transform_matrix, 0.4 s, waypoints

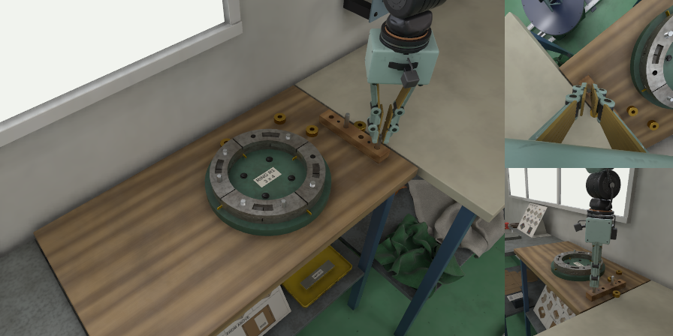R -110 -595 898, 0 0 -100, 69 -72 0, 11. Base. Camera 554 -224 1585, -41 -53 -74, -76 65 -5
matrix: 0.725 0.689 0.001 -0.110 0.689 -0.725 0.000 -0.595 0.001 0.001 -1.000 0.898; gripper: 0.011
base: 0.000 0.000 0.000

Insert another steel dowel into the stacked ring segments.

matrix: 0.732 0.681 0.005 -0.110 0.681 -0.732 -0.002 -0.595 0.002 0.005 -1.000 0.904; gripper: 0.000
